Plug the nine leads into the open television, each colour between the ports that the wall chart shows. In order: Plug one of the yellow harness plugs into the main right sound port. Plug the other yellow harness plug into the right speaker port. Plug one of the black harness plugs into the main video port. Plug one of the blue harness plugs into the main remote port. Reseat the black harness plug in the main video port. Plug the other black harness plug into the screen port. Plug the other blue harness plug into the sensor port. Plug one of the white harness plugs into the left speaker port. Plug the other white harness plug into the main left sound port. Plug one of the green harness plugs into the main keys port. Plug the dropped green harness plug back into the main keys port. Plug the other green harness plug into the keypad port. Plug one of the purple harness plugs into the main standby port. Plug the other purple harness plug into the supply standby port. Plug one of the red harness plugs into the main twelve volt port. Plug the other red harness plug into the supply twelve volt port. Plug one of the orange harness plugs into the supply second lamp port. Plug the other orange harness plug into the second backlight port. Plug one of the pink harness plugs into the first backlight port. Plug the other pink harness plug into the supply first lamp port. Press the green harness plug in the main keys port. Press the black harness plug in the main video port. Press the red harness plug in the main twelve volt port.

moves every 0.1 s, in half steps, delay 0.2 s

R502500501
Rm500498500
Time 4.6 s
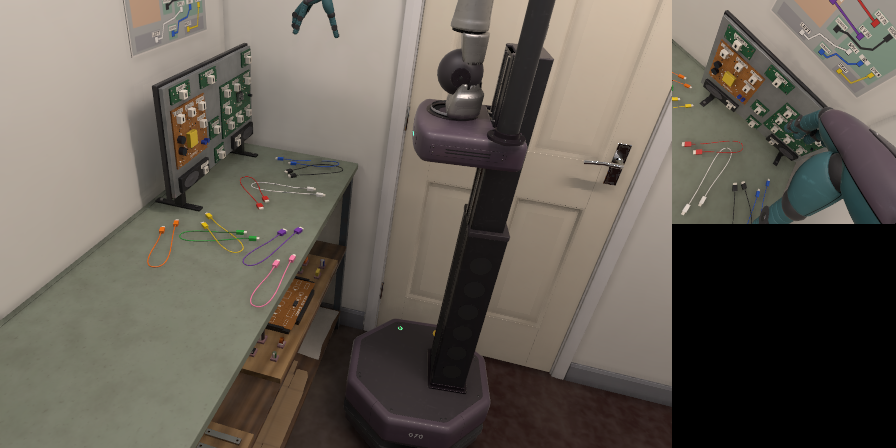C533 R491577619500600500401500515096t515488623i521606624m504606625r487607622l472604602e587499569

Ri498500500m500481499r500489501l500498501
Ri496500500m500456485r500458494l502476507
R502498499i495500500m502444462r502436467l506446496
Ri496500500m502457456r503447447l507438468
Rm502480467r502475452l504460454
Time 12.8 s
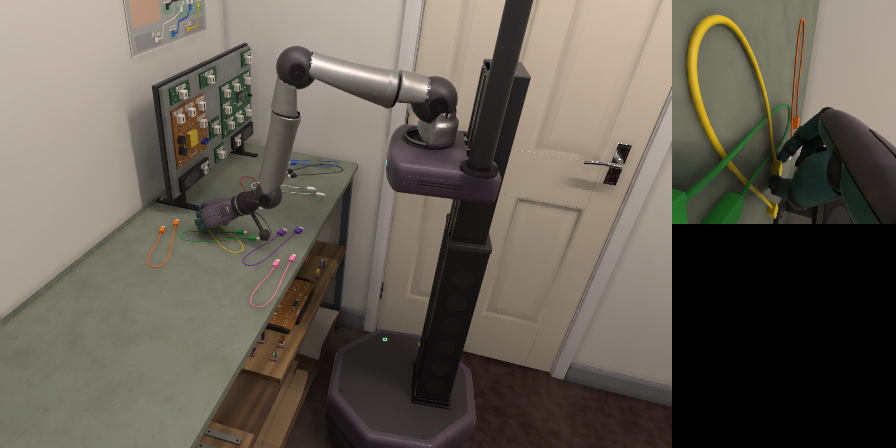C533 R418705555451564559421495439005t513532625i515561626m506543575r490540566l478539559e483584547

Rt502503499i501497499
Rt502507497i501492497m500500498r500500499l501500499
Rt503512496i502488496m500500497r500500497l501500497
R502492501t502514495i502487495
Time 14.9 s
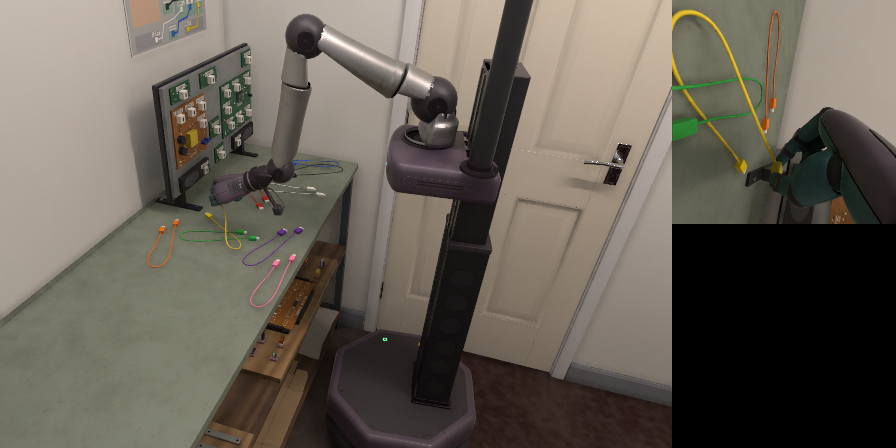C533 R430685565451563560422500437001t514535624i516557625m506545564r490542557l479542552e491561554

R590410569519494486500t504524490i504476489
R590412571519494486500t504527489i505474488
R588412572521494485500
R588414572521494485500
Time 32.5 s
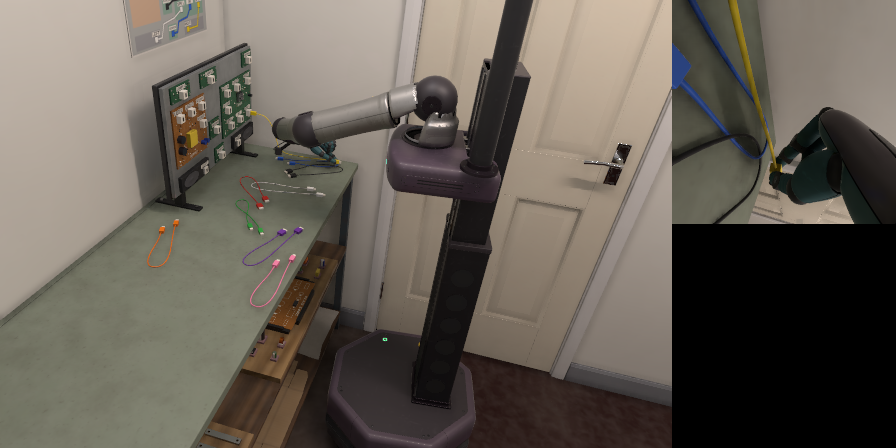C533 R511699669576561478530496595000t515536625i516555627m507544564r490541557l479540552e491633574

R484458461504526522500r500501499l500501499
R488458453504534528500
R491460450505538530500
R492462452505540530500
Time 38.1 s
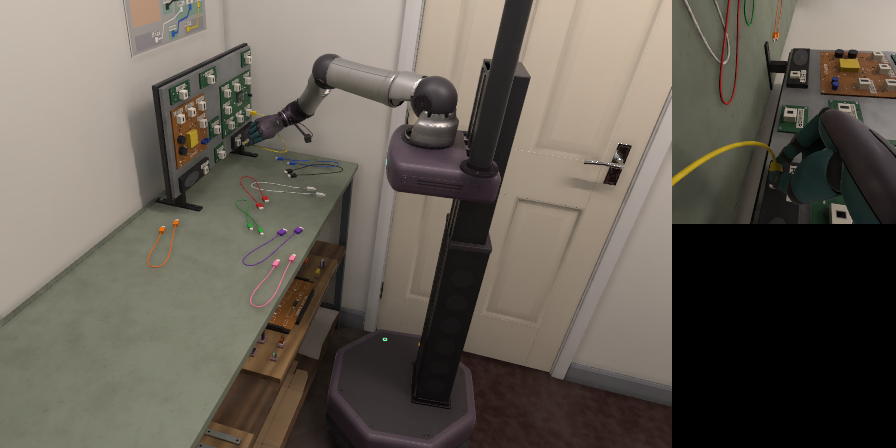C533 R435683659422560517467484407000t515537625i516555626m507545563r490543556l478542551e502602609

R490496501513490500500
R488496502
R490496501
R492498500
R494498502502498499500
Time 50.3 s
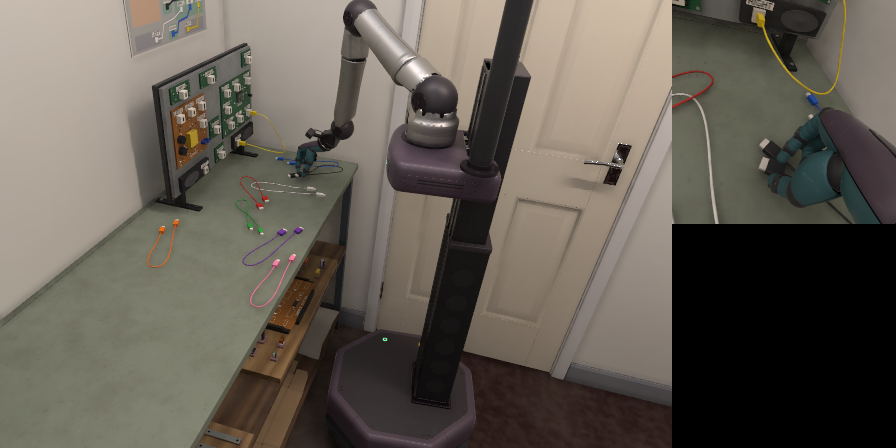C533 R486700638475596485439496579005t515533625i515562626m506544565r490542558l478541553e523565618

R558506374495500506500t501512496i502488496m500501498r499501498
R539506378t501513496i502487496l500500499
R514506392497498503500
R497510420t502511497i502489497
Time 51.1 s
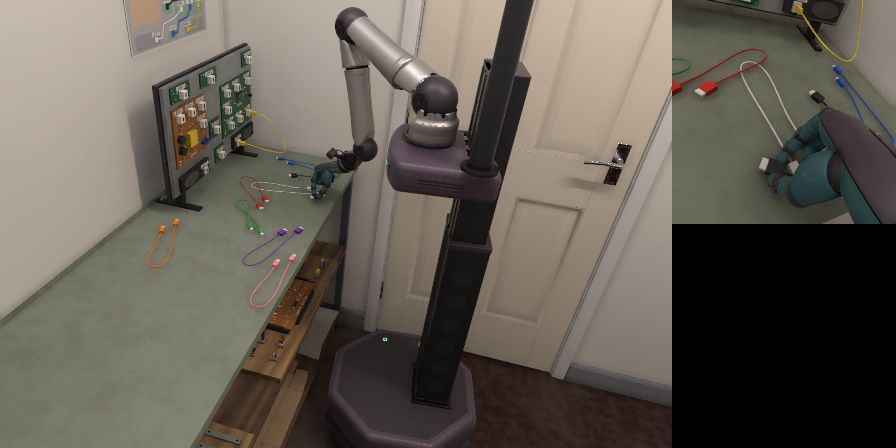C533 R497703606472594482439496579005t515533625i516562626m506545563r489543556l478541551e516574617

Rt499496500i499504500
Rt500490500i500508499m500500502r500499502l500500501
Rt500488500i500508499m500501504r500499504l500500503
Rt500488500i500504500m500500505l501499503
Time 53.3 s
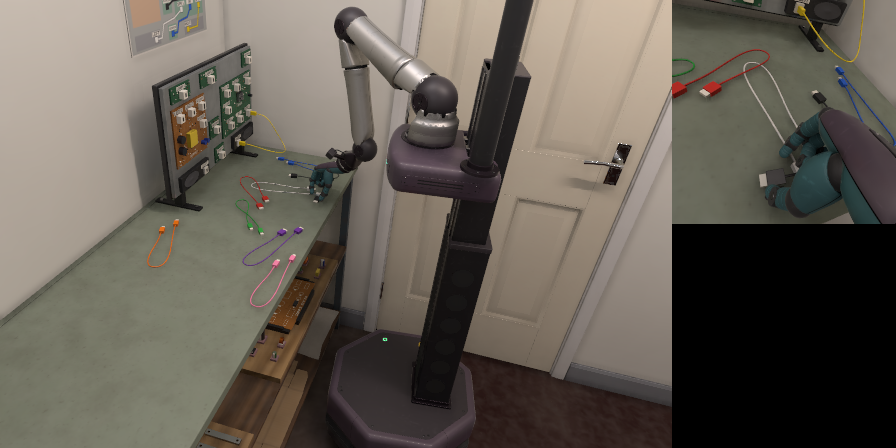C533 R497699606471594482438496578020t513522625i515570625m507544574r490540566l478539560e517568616

R473436500519460513500
R474438497519458515500
R476440497519456515500
R477444494520456517500
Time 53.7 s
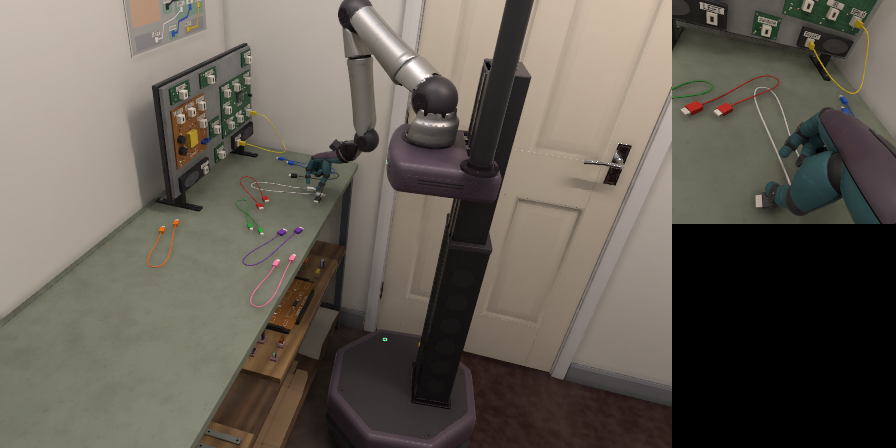C533 R493690606468594485425486565018t514524625i515570625m507544574r490540566l478539560e519560613

R479448494520456517500
R479450494520456517500
R483454493519456515500
R483456493519456515500
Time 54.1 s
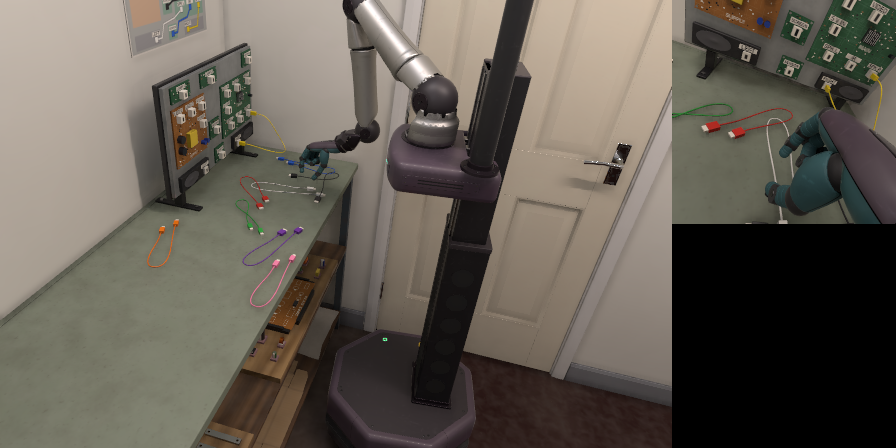C533 R489681606464592487414472543018t514524625i515570625m507544574r490540566l478539560e522555611

R486462489519456515500
R488464489519456515500
R490468488519456515500
R492470488519456515500
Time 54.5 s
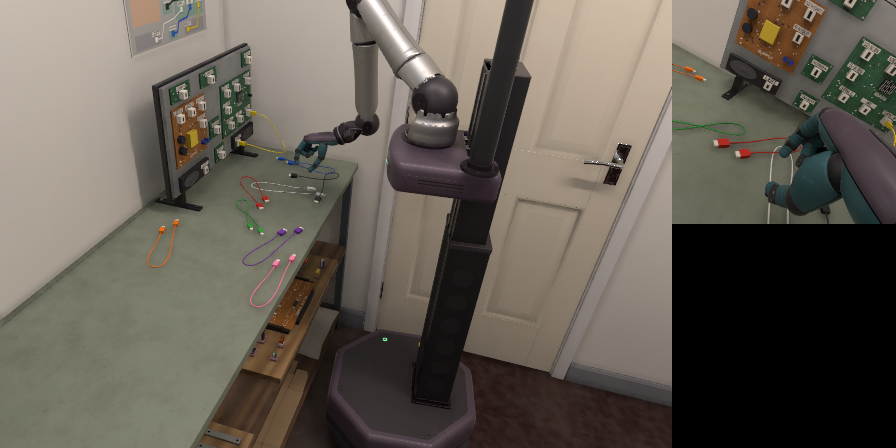C533 R486674605459591488409462517018t514524625i515570625m507544574r490540566l478539560e523551609

R494472487520456517500
R496474487518456518500
R498478486517456516500
R500482487519456515500
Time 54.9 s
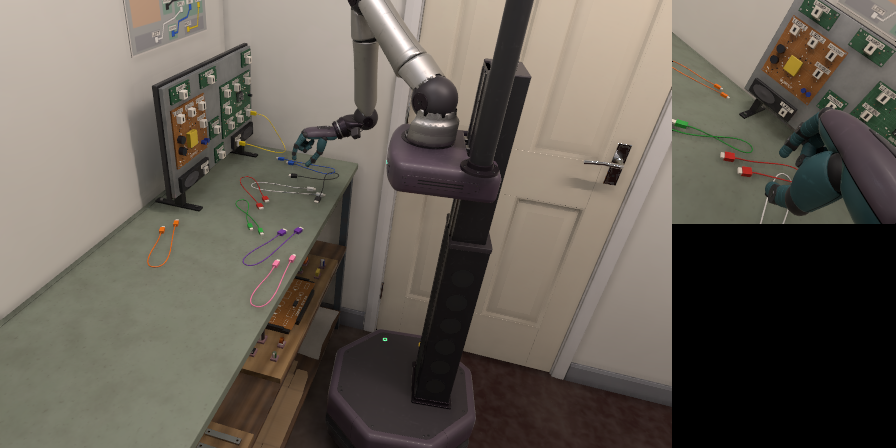C533 R484669603455588487412454490018t514524625i515570625m507544574r490540566l478539560e524550608

R503486489519456515500
R503488489519456515500
R505492488519456515500
R507494489519456515500
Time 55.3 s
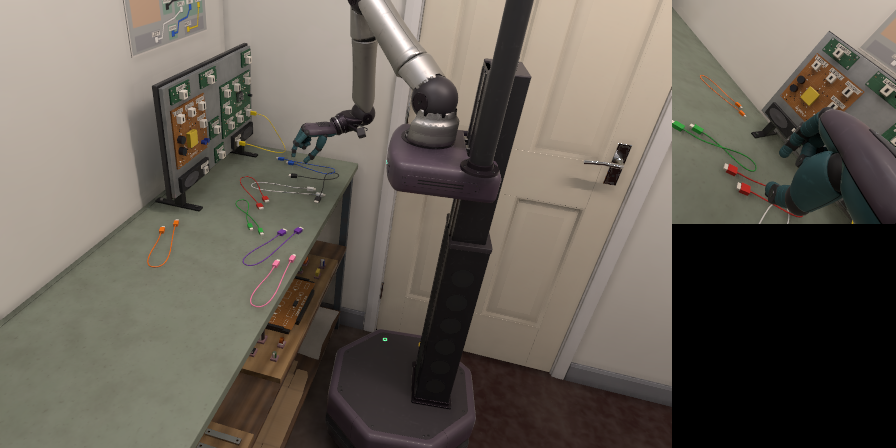C533 R483666601451586485422449464018t514524625i515570625m507544574r490540566l478539560e523550608

R510496491519456515500
R510500493519456515500
R510504493519456515500
R513508494519456515500
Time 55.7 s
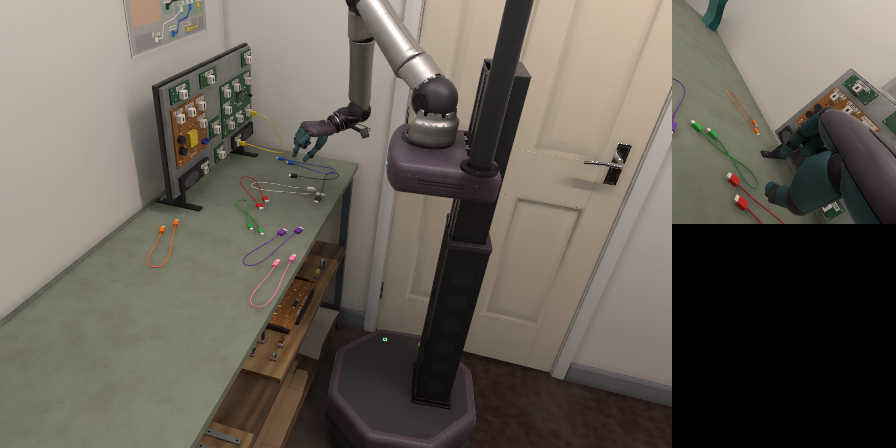C533 R484665599448583482438448441018t514524625i515570625m507544574r490540566l478539560e522551608

R515510495519456515500
R518514497519456515500
R518516499519456515500
R518520499519456515500
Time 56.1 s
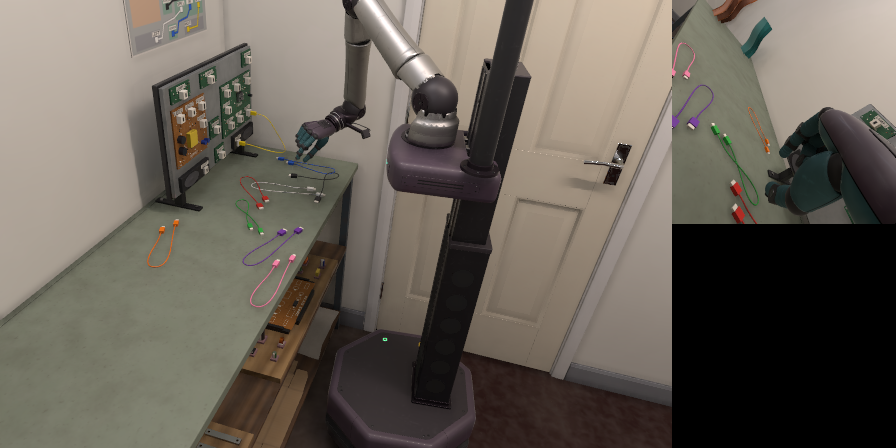C533 R486666598446581478459452423018t514524625i515570625m507544574r490540566l478539560e520553608

R517522501519456515500
R518526503519456515500
R519528507519456515500
R521532508519456515500
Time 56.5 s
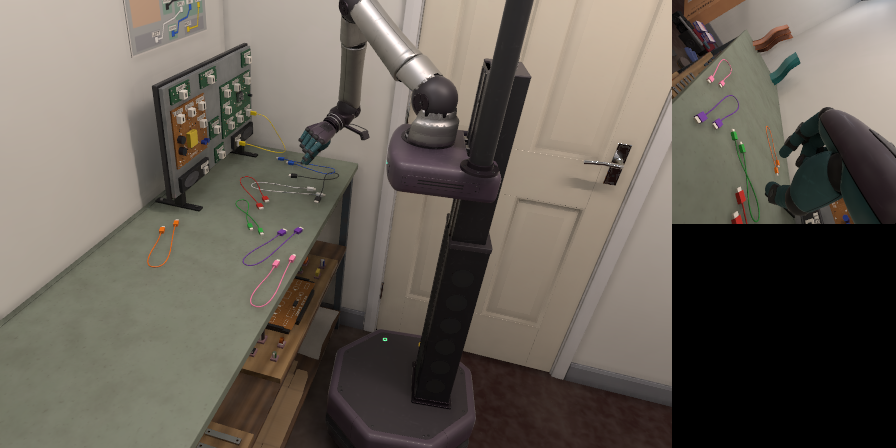C533 R488669598445579473484458411018t514524625i515570625m507544574r490540566l478539560e518557609

R522534510519456515500
R522538510521456515500
R521542515521456515500
R519544515521456515500
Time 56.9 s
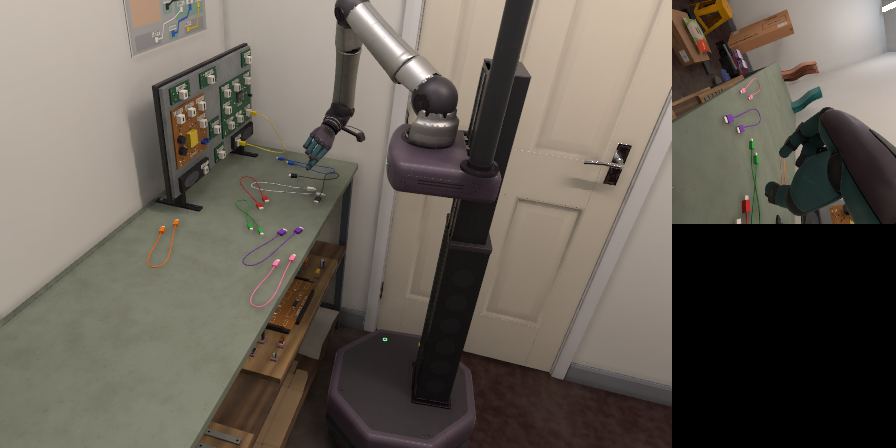C533 R492675599446577468510468406018t514524625i515570625m507544574r490540566l478539560e515561609

R520548519519456515500
R520550519519456515500
R519552521519456515500
R517556522519458515500
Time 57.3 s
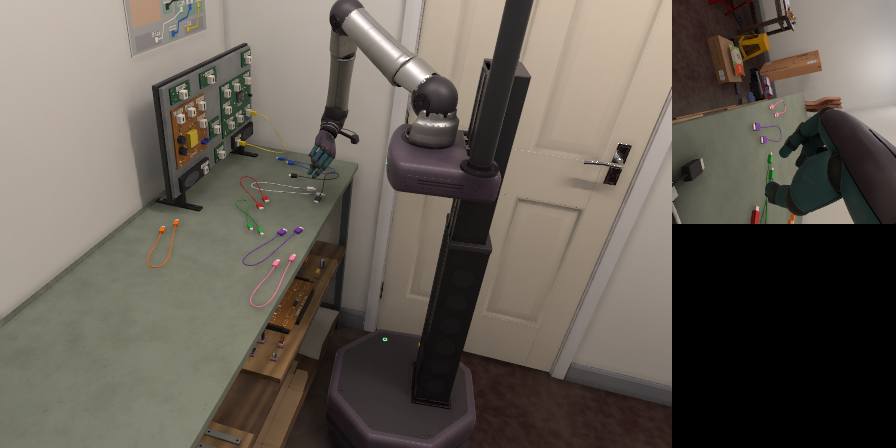C533 R495682602448577463535481409018t514524625i515570625m507544574r490540566l478539560e512567610

R515554523519464513500
R513550517514472511500
R510534512510482505500
hold
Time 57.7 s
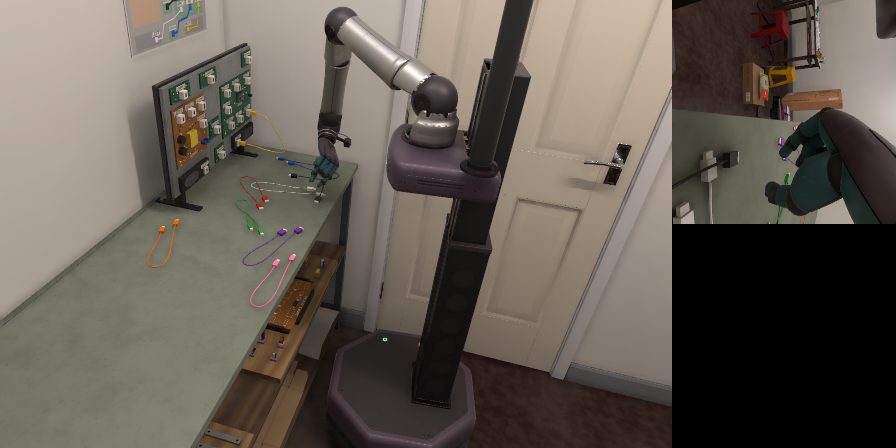C533 R497691606450577459556493418018t514524625i515570625m507544574r490540566l478539560e509573610

hold
hold
hold
R493490511501508502500t500497499i500503500
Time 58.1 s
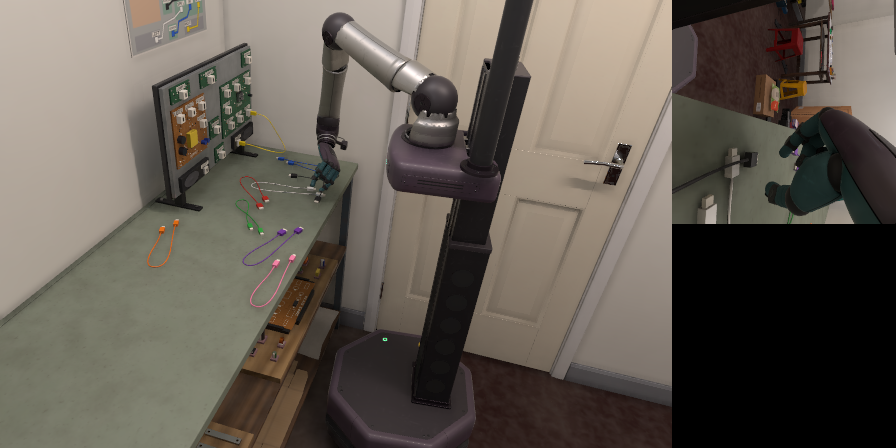C533 R498694607451577459561497421018t514524625i515570625m507544574r490540566l478539560e508575610

R486482523502516501500
R475478537502528501500
R470482547504536501500
R467486551504544501500
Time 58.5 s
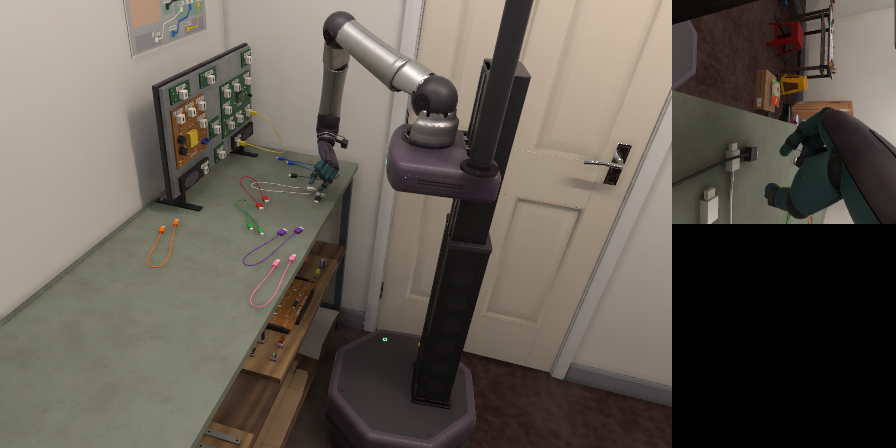C533 R496693610448577463556498417022t514521624i515572625m506544574r490540566l478539560e509573611

R466490554504546501500
R467494556502548501500
R467496558501546502500
R468498560501546502500e531502526
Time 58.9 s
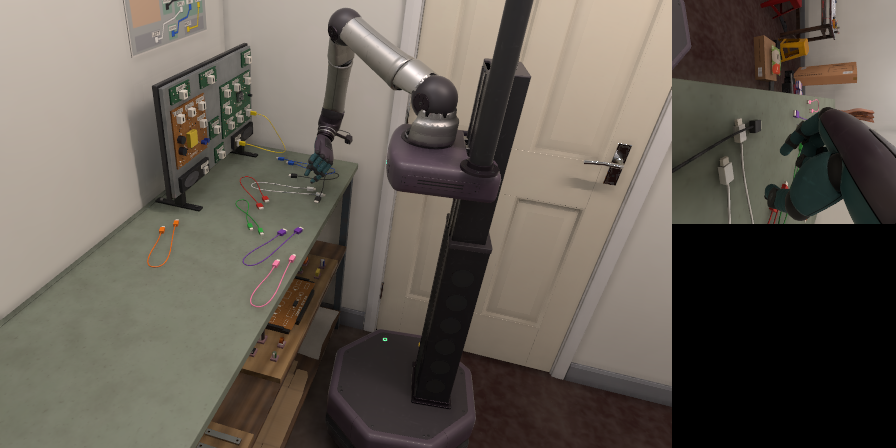C533 R490691619441578478534499406023t514521624i515573625m506544574r490540566l478539560e513572614

R470498559499546502500
R468500562499548502500
R470502561497548503500
R471506565497548503500
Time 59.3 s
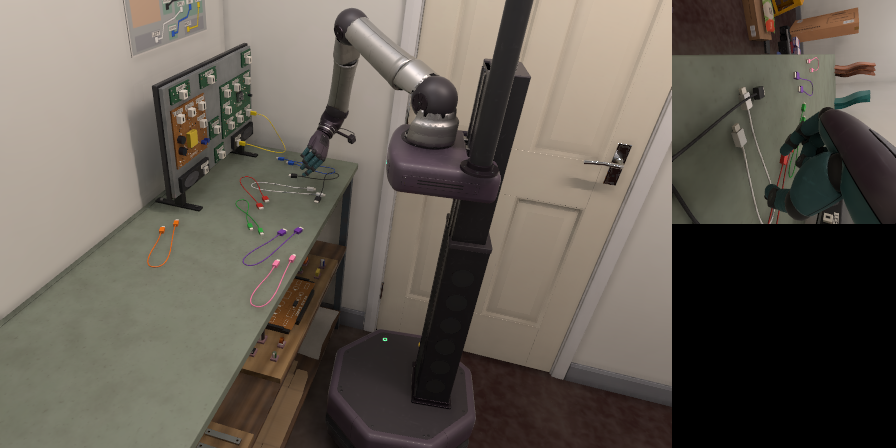C533 R484691630437577494508499400023t514521624i515573625m506544574r490540566l478539560e518573618

R471508565497546505500
R475514562497538505500
R478518552497528505500
R487516535499518502500
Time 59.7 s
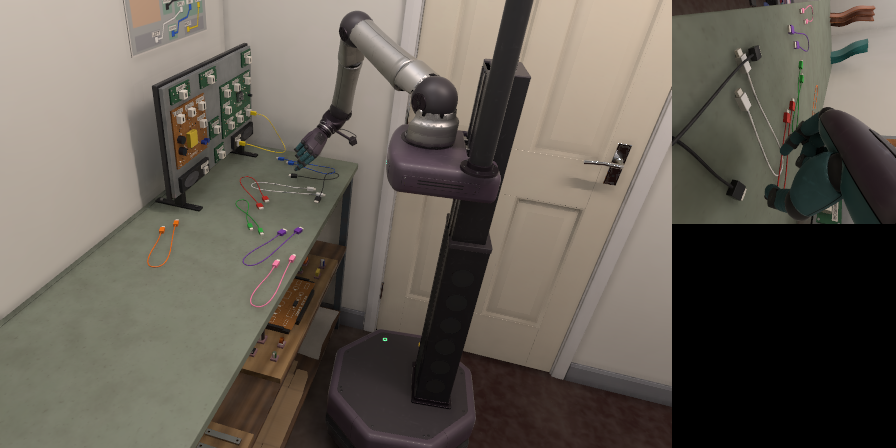C533 R479692641436576509483497402023t514521624i515573625m506544574r490540566l478539560e521575621

hold
R499502504
hold
hold
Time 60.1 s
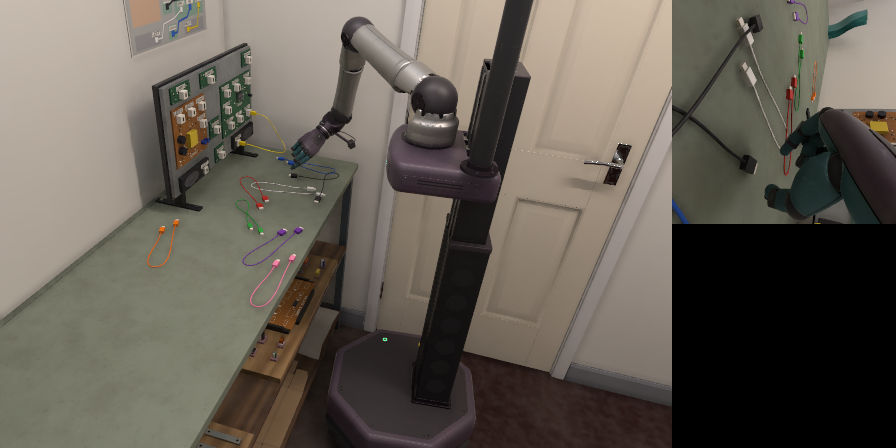C533 R478695646436576513475496403023t514521624i515573625m506544574r490540566l478539560e522579623

R504514499503498511500
R506528498504496522500
R510542497507496529500
R509546495507496531500
R507544496507498523500
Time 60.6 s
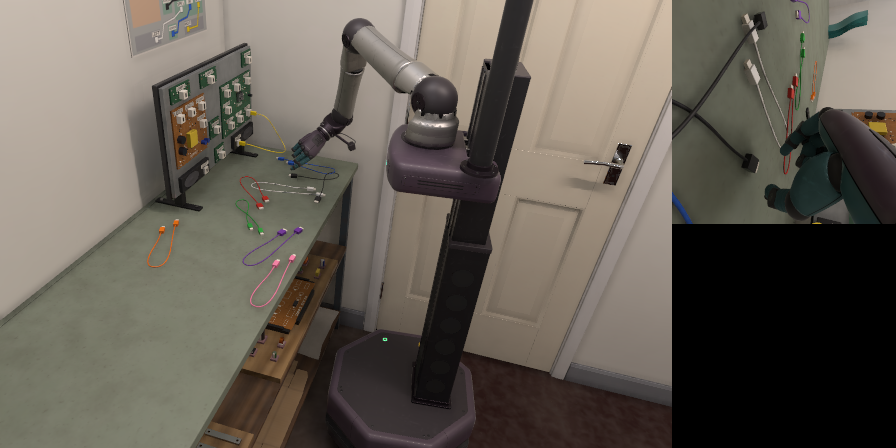C533 R478697646431571513477496403023t514521624i515573625m506544574r490540566l478539560e525583626

R503538497t501505500i500495500
R503526497502500506500
R501514498i500495500
Rt500503500i500495500
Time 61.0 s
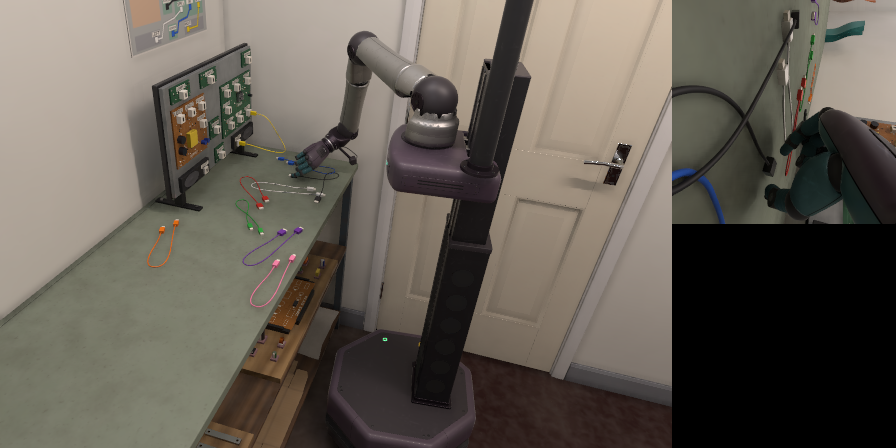C533 R478704646423562515478496402020t515523624i515571625m506544574r490540566l478539560e528591629

Rt501503500i500495500
Ri500495500
Rt502504500i500495500
Rt502504500i501494500
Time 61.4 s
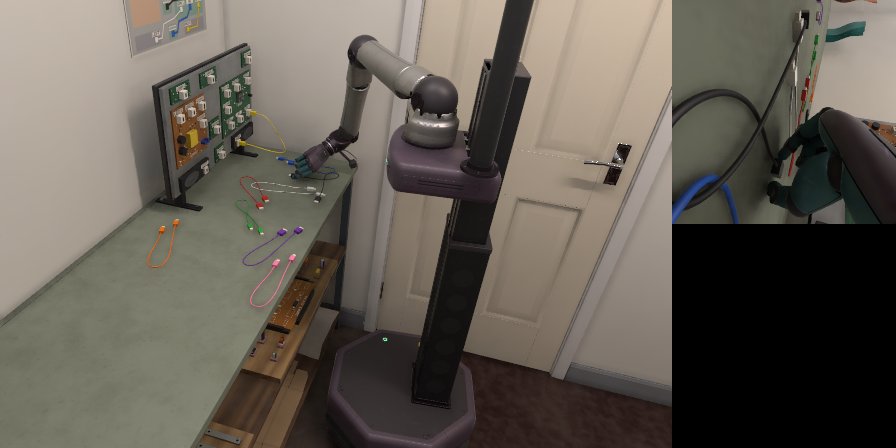C533 R478705646422561515478496402014t513525624i515565626m506544574r490540566l478539560e528592629

Ri501494500
R502492499t502504500i501493499
R502484499t502504500i501492499
R502470499t502502500i501495499
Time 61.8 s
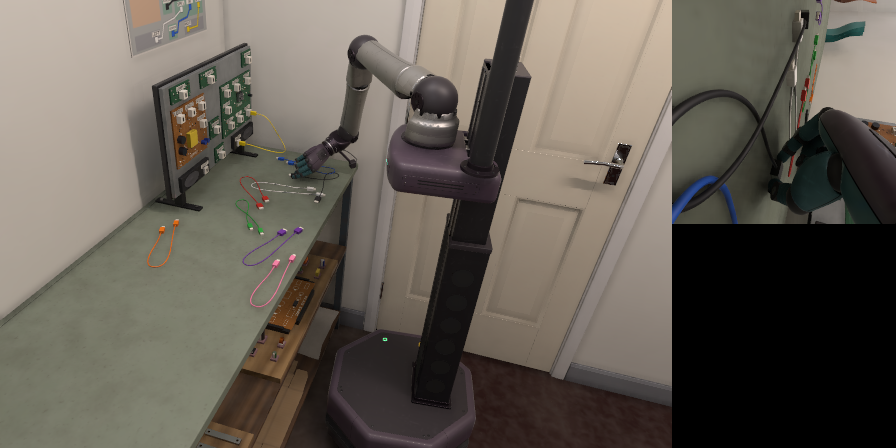C533 R478705645422561515478496402009t513528624i515562626m506544574r490540566l478539560e528592629

R501460498t501504499i501495498l501500499
R501466498t500509498i501491497m500500497r500500497l501501498
R501478498t500508498i501493498l501500497
Rt500506499i501495499m500500497
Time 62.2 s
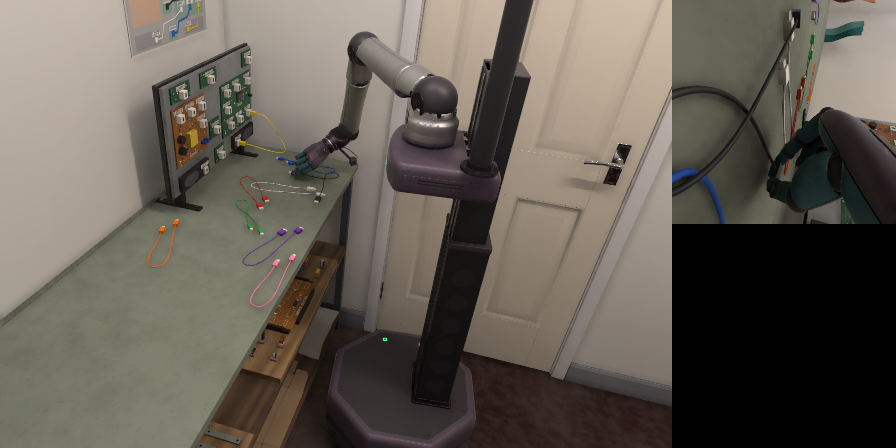C533 R478700646422561515478496402008t515528624i516558626m506544574r490540566l479539559e528587629

Rm500500497r500500497l500500498
Ri501494498m500500497l500500498
Rm500500497r500501497l500501498
R498484499t500509497i501490496m500500497l501501498
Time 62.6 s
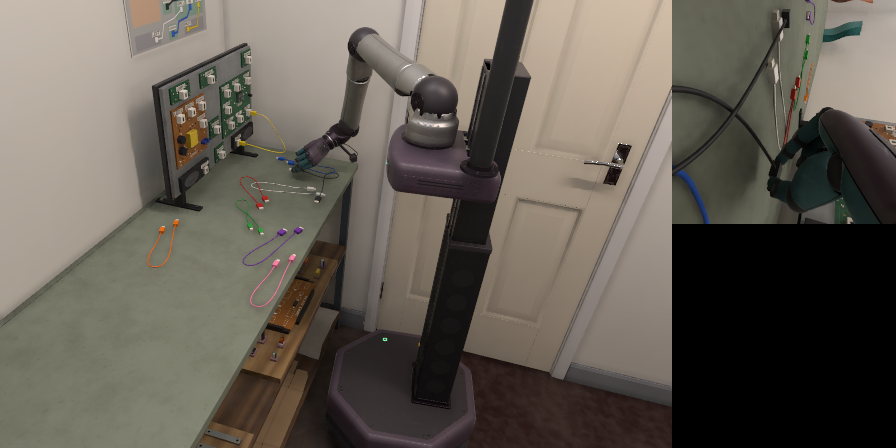C533 R478699646423562515478496402007t515529624i516559626m507544570r490540562l479539556e528586628

R493458498502500499500t501512497i502488496m500500497r500501497l501501498
R484424496509498495500t501513496m500500497l500501498e493422477
R479394492520498490500i502488496m500500497r500501497l500500498
R472372490531496486500i502487496l500501498
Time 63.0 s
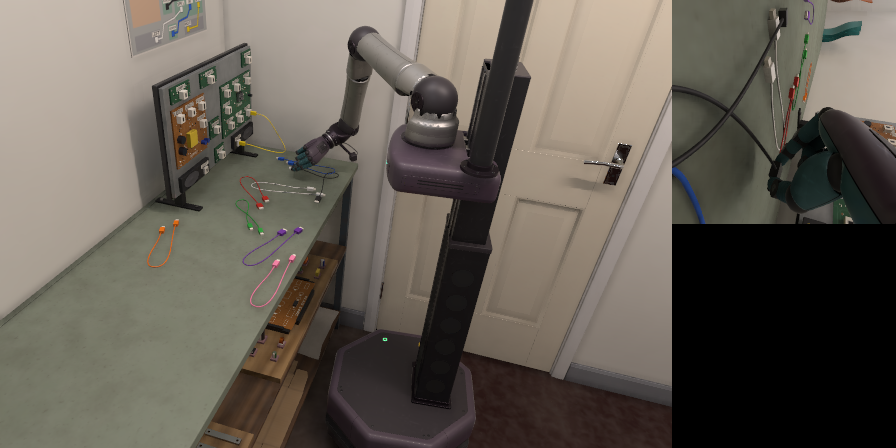C533 R478696646423562515478496402007t514529624i516558625m507544566r490541559l479540554e527581627

R471362488539496482500
R469362486542494481500
R471366486544494481500m500501499r500501499
R471372488545494482500
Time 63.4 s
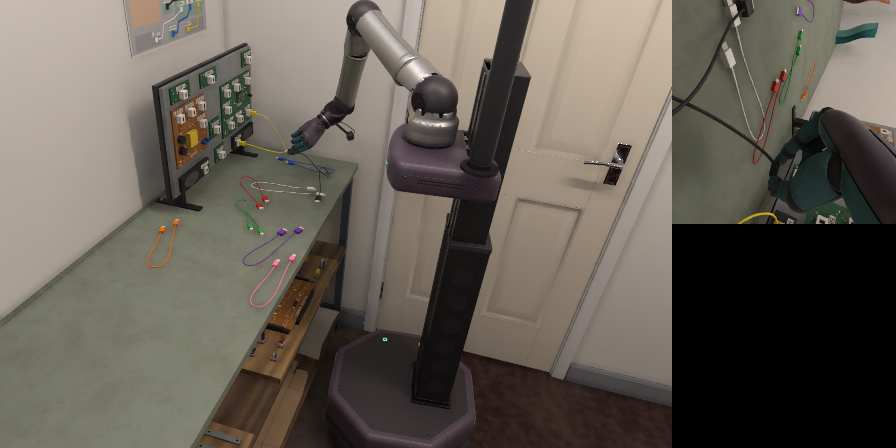C533 R473676645427564524481514403006t514530624i516558626m507544564r490542557l478541552e523557614

R472378490545496484500
R470386490546496486500
R470392490548496486500
R471398492548496486500
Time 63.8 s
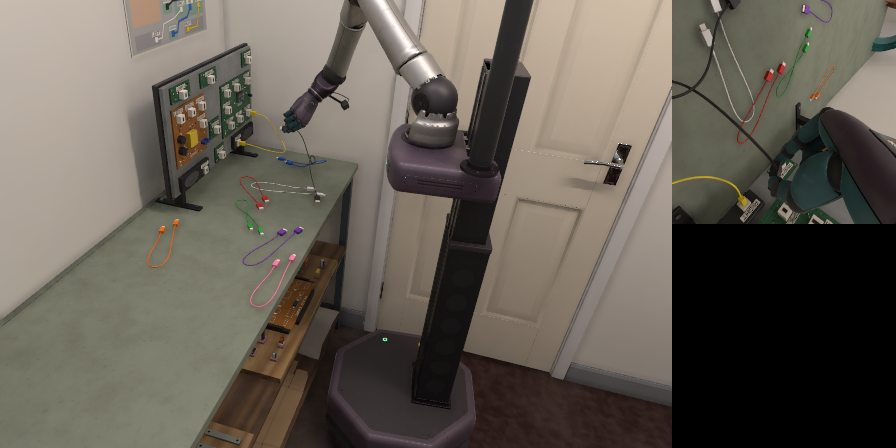C533 R468656644433563538486540409006t514530624i516558626m507545563r490543556l478541551e523539595

R471404494548496488500
R470412497549496490500
R468418499550496491500
R467426501550498491500
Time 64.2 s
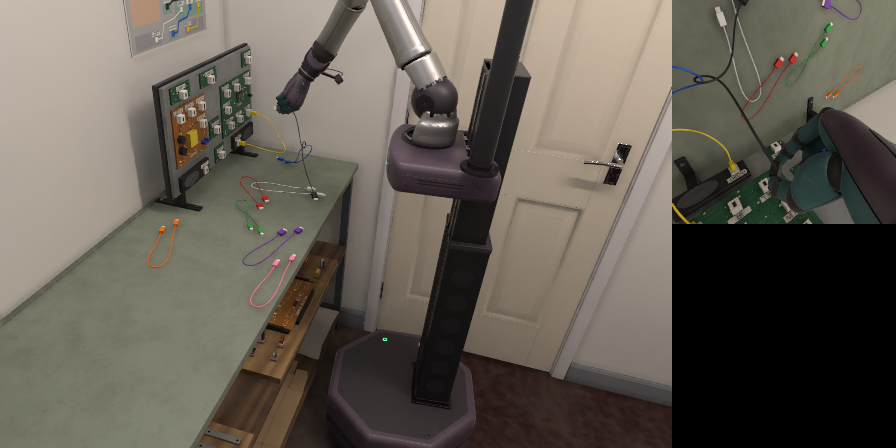C533 R464639643436556552493563423006t514530624i516558626m507545563r490543556l478541551e525529579

R466434504548498492500
R465444508548500494500
R462454513551500495500
R460470520551502495500t502513496i502485494
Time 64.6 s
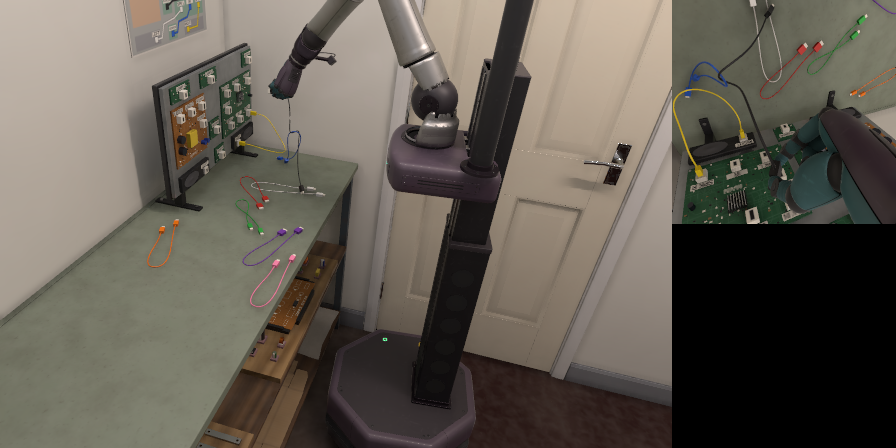C533 R458627644438543565497582443006t514530624i516558626m507545563r490543556l478542551e526525568

R456488528551502497500t502516495i503482493
R454510535548504498500t502518494i503480491
R452532542544504501500t502522493i503478491
R453550545540504501500t503524492i503476489
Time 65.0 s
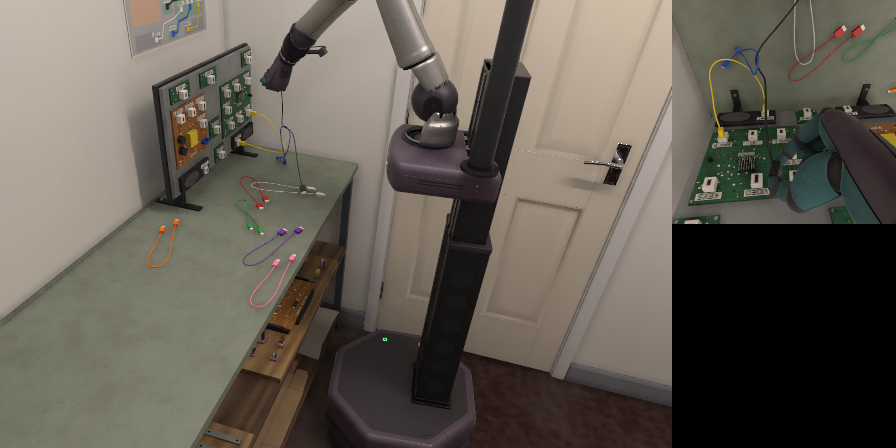C533 R451622648439525575499595468006t514530624i518558626m507545563r490543556l478541551e521527563

R455560547534504502500t504527490i505474487e451556567
R459560544526504503500t504526490e449560559
R461554537518504503500e451558546
R463544530511502501500i505474488
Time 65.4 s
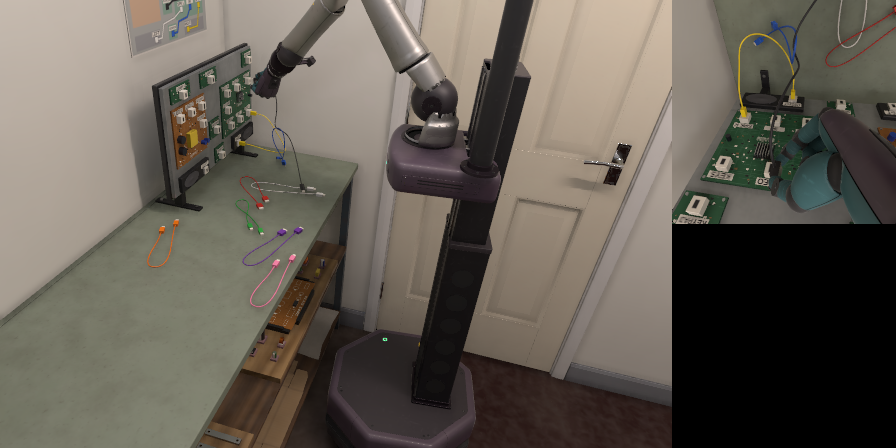C533 R443629656441508580499599489006t514531624i516557626m507545563r490543556l478542551e513535571

R466534525
R472522517t503519494i504480492l500500499
Rt502511497i502487495
hold
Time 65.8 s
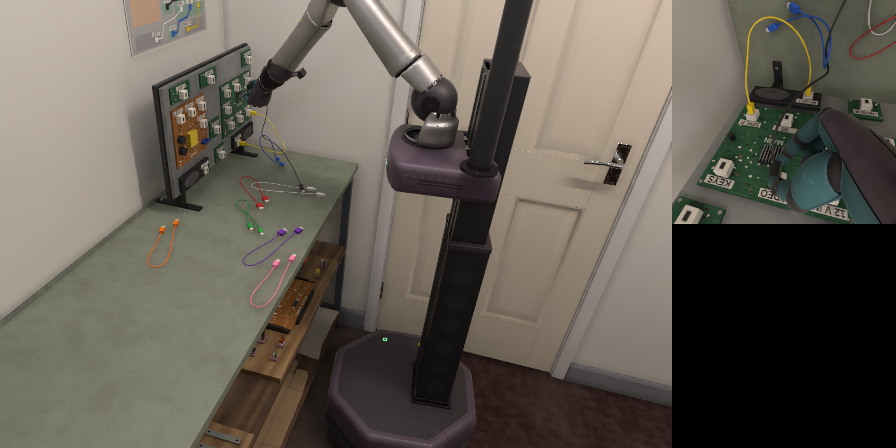C533 R437636661442502581498600496005t514531624i516558626m507545563r490543556l478542551e506543575

Rt504511497
R502498501
hold
hold
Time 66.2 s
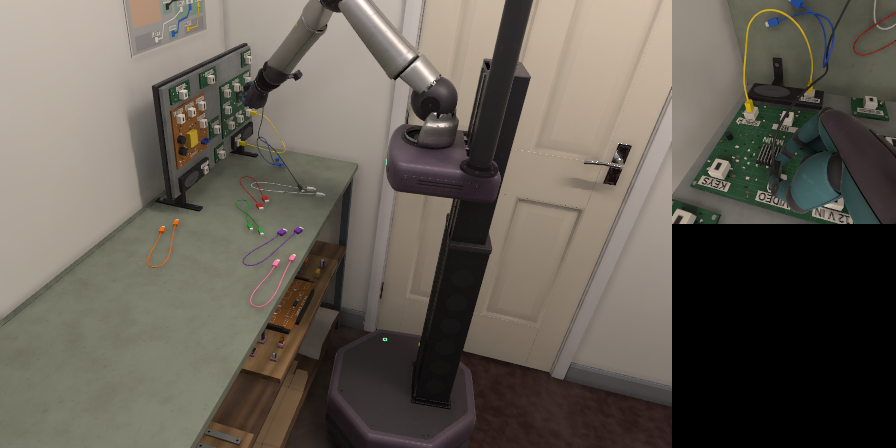C533 R435637662442502581498600496006t515530624i516558626m507545563r490543556l478541550e505544575

R499498502497500503500
R495498504495498504500
R493498506t500512497i502487496
R493498504
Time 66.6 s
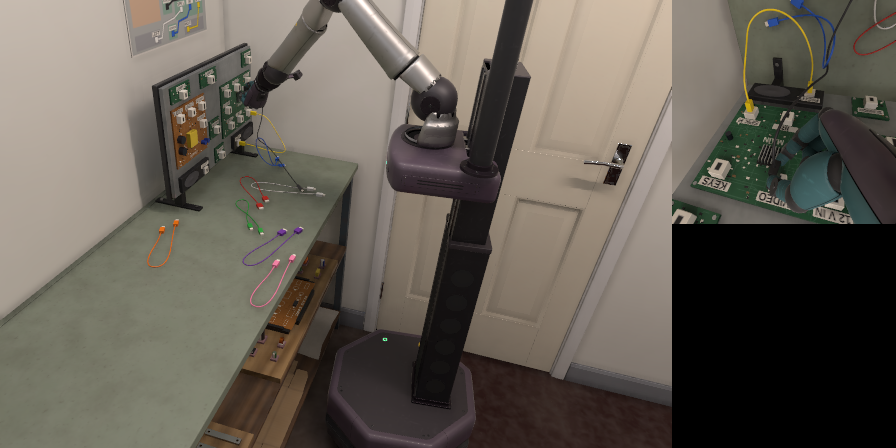C533 R435637662442503581498600495006t516530624i516558626m507545563r490543556l478541550e506544576

R494498502
R494498502
R492498502501500498500
R492498502501500496500
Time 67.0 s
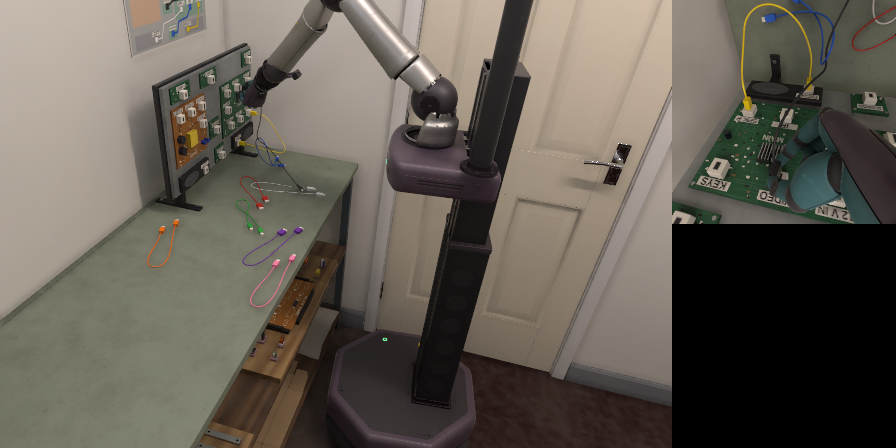C533 R433637663441503581497600493007t515530624i516558626m507545563r490543556l478541550e505544576

R490498503502500493500
R490496501t500515495i503485494
R489496503503500495500t499518494i503482492
R487496504503498495500t500520493i504479491
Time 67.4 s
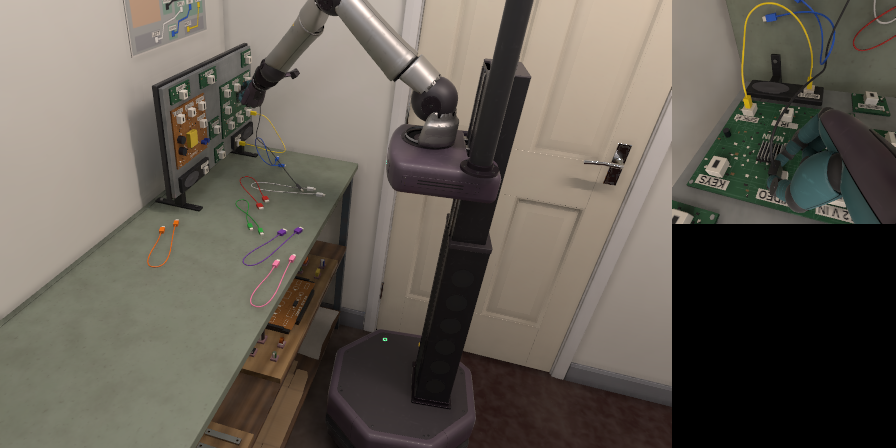C533 R432637663441505581499600494006t516530624i516558626m507545563r490543556l478541550e501547571

R487496504t499522492i504476489
Rt500524491i505474488
Rt500525490i505473487
hold
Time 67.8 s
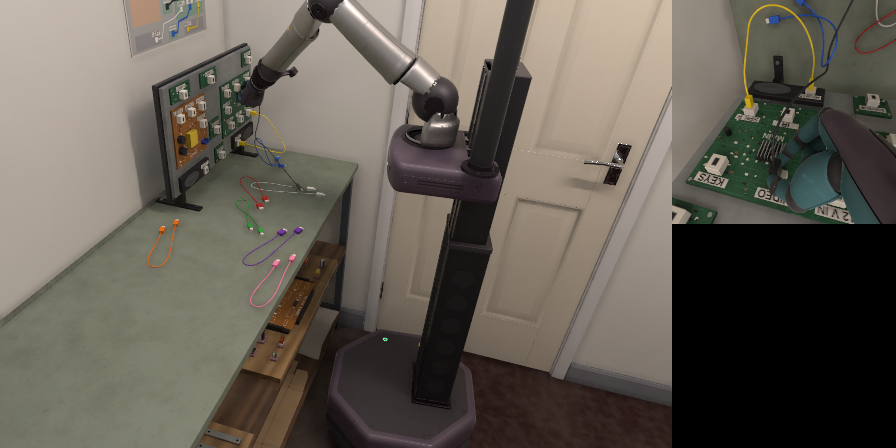C533 R431637663441505581502600495005t516531624i517558626m507545563r490543556l478541550e498550566

hold
R490498503501504502500
R488498502499508504500
R485498500
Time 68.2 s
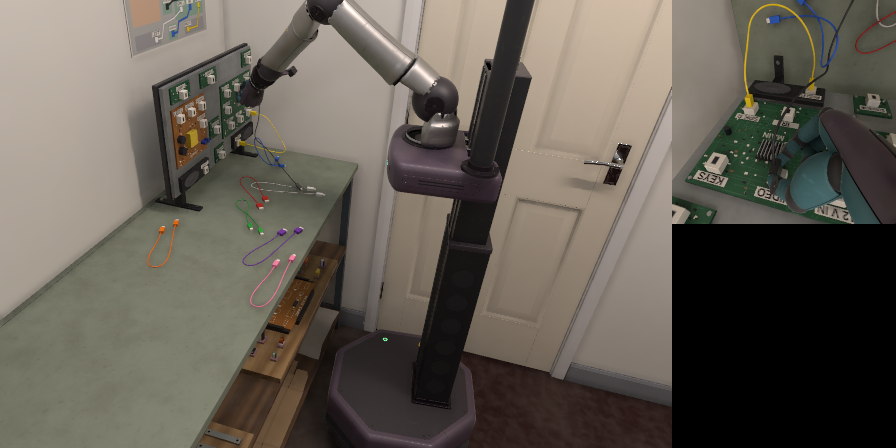C533 R431637663441505581502600495005t516532623i516558626m507545563r490543556l478541550e498550566

R484496501
R485496505t499524491
hold
R490496503
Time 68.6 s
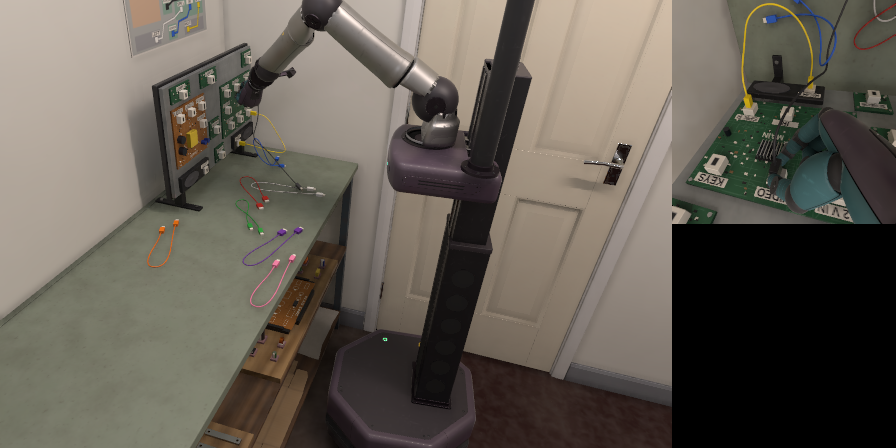C533 R430637663444505583500600494005t516532623i516558626m507545563r490543556l478541550e495554561

R489496503502500499500
hold
hold
hold
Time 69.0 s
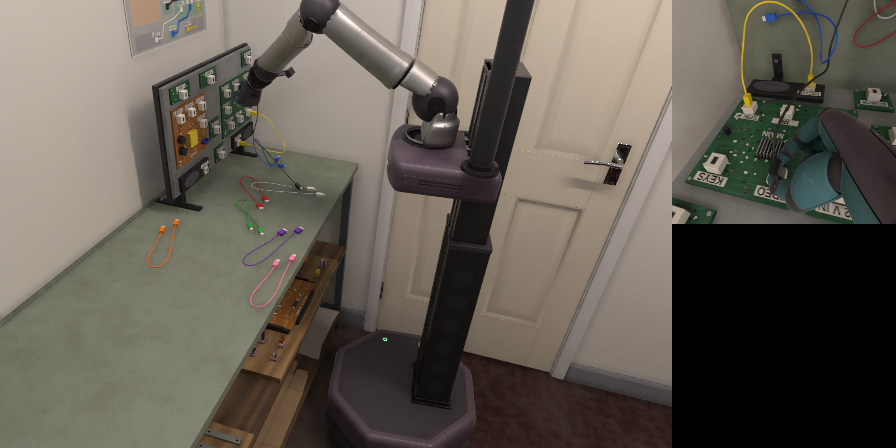C533 R430637663445505583501600494005t516532623i516558626m507545563r490543556l478541550e494556559

hold
Rt498524491i505472487
R493498504
R501498502
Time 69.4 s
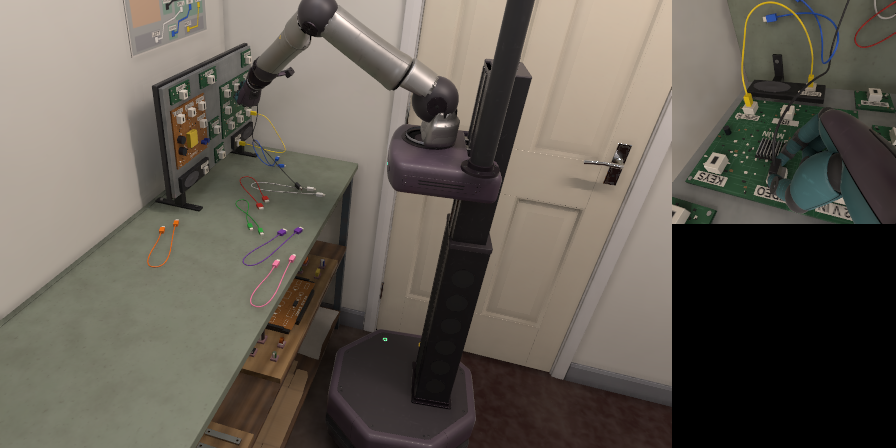C533 R430637663445505583501600495005t516532623i516558626m507545563r490543556l478541550e493556559

R505498503
hold
R502498501t499514496i502484494
R500498500t501501500i500498500
